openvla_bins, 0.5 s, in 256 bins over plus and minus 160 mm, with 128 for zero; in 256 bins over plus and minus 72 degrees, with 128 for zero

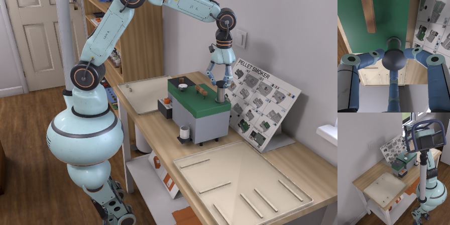R 215 -123 1232, 2 87 49, 99 3 -10, 40, tips 0 -27 146, 24 14 146, -25 15 146. Base. Camera 786, -1 -87 -50

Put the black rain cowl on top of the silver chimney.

128 134 131 128 128 128 46 128 123 130 133 131 131 122 131 131 128 128 128
